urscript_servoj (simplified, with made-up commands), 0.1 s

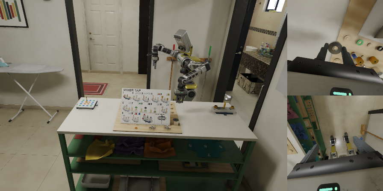R joints 108 12 -87 90 108 -96 79, 404 9 263, 0 0 -100, 0 -100 0, 110. L joints 40 111 -63 86 108 -71 64, 242 637 122, 0 0 -100, 100 -4 0, 43. Torso joints 446. Base. Camera 720 2137 927, -8 -89 -44, -100 8 3
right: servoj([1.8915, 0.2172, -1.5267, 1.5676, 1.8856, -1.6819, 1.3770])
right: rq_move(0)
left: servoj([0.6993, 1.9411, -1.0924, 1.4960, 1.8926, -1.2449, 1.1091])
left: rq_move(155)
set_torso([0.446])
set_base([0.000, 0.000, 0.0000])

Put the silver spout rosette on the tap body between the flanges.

left: servoj([0.7170, 2.0098, -1.1137, 1.5385, 1.9280, -1.2575, 1.0908])
left: rq_move(174)
